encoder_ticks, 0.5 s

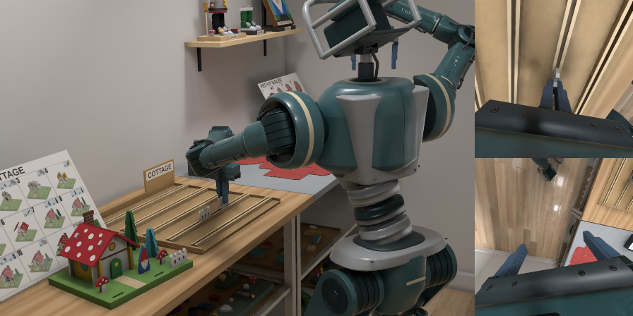R joints 149 59 -112 98 -57 115 -105, 362 -328 1257, 0 0 -100, 58 82 0, 110. L joints 67 15 -70 59 -117 90 -20, 573 107 851, 1 0 -100, -88 -48 -1, 6. Torso joints 407. Base. Camera -1140 1046 1510, 83 -49 -26, -51 -86 -3
3742,2724,775,3161,1399,3360,856,110,2806,2213,1257,2723,719,3070,1815,6,407,0,0,2048

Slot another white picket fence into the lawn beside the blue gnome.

3742,2724,775,3161,1399,3360,856,110,2810,2399,1296,3017,773,3170,1890,0,407,0,0,2048
